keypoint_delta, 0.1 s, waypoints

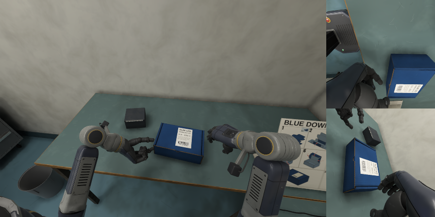R 224 473 311, 18 95 24, -62 -8 78, 47, tips 15 16 125, 21 78 126, 4 78 126, -12 78 121, -27 82 110. L -52 498 329, 91 16 39, 6 -96 26, 19, tips 15 -23 124, 16 -71 125, 6 -43 74, -10 -40 66, -22 -39 59. Base. Camera 646, 0 66 75, 100 0 0

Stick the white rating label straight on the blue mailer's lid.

R513473499514501466497497522t500486500i500514500m500514499r500514500l500512497 L478487506502475506499524493t500517500i500483500m500500500r500500500l500500500 B500500500
